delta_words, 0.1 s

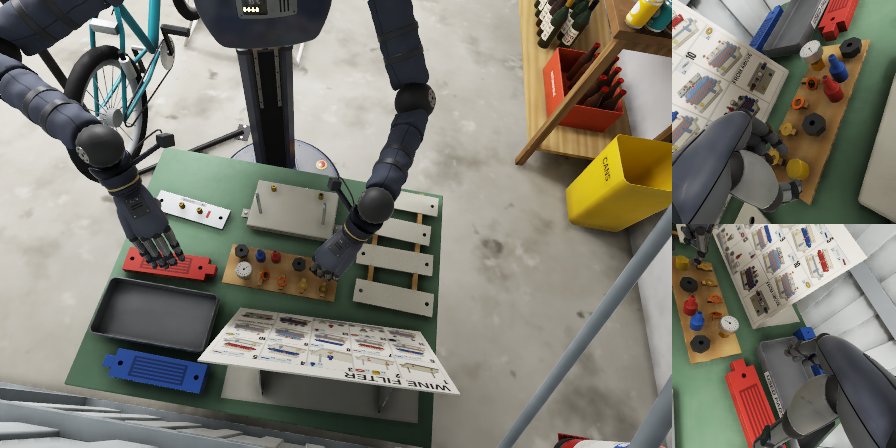R -293 799 348, 0 100 0, 53 0 -84, 96, tips 15 -12 123, 21 106 124, 4 106 125, -13 107 122, -28 104 102. L 47 906 331, 0 100 0, 74 0 67, 20, tips 15 -22 125, 15 -71 125, 6 -43 74, -10 -40 66, -22 -39 60. Camera 1751, 7 90 44, 100 -8 0

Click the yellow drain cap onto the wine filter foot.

R right 0t500500500i500500500m500500500r500500500l500500500 L down 13 open 1t500500500i500500500m500500500r500499500l501500500
